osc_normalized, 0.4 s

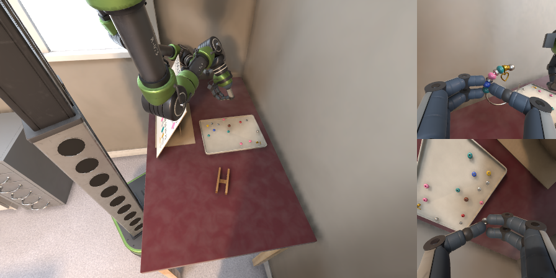R 485 -71 149, 10 5 -99, -18 98 3, 0, tips 0 -9 128, 12 9 131, -12 6 130. L 588 80 210, 60 -80 5, -78 -60 -19, 5, tips 0 12 128, 12 -11 130, -12 -10 130. Base. Camera -34 -595 732, 41 49 -77, 78 -62 2

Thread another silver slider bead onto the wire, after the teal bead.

[0.243, 0.348, 0.297, 0.032, -0.093, 0.618, 1.00, 0.000, 0.000, 0.000, 0.000, 0.000, 0.000, 0.000, 0.000, 0.000, 0.000, 0.002, 0.000, 0.000, 0.000, 0.000, 1.00, 0.000, 0.000, 0.000, 0.000, 0.000, 0.000, 0.000, 0.000, 0.000, 0.000, 0.000, 0.000]
